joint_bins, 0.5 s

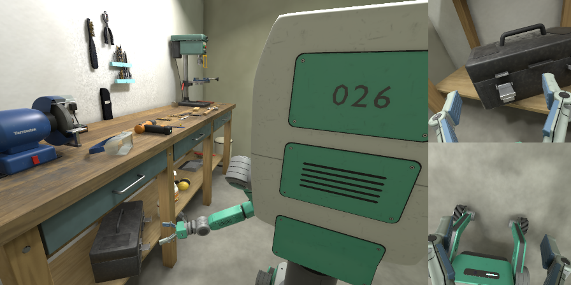R joints 103 -6 41 97 101 39 -88, 401 -8 199, 0 0 -100, 0 -100 0, 116. L joints 46 -11 -52 104 -23 -13 -7, 13 692 175, -53 83 -14, 84 54 0, 110. Torso joints 14. Base. Camera -657 78 958, 86 42 -31, 44 -90 3

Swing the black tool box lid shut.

done
